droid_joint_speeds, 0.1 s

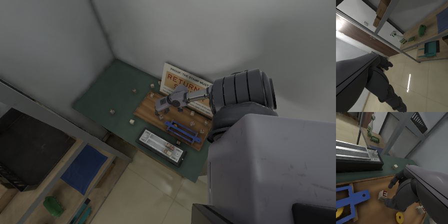R joints -34 37 94 62 -22 -35, 255 -446 846, 4 3 -100, 96 29 5, 15, tips 15 25 124, 22 68 125, 5 44 74, -11 40 66, -27 37 59. L joints -34 4 123 146 57 -149, 276 281 932, -1 34 -94, -92 -37 -12, 96, tips 15 12 123, 26 -105 124, 5 -106 125, -16 -106 122, -40 -102 103. Torso joints 661. Base. Head -83 66. Camera 167 -59 1751, 5 -40 -91, -99 -12 0

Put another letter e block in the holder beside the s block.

[0.21, -0.29, -0.22, -0.12, -0.07, -0.12, 0.84, 0.000, 0.000, 0.000, 0.000, 0.000, 0.000, 0.000, 0.000, 0.000, 0.000, 0.000, 0.000, 0.000, 0.000, 0.000, 0.00, 0.04, 0.01, 0.02, 0.02, 0.01, 0.00, 0.000, 0.000, 0.000, 0.000, 0.000, 0.000, 0.000, 0.000, 0.000, 0.000, 0.000, 0.000, 0.000, 0.000, 0.000, -0.001, 0.000, 0.000, 0.00, 0.00, 0.00]
